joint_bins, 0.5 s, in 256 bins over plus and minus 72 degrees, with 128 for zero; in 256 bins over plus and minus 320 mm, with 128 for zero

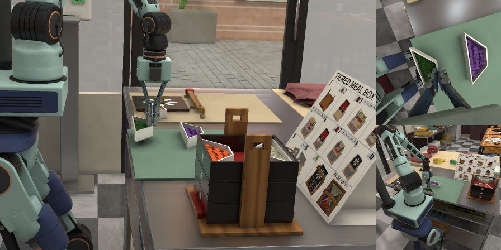R joints -66 41 -59 136 63 39 47, 347 80 72, 0 0 -100, 100 1 0, 2. Torso joints 379. Base. Camera 193 -1682 578, 14 95 -28, 99 -13 5

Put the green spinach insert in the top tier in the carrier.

138 111 107 122 94 138 101 0 128 128 128 128
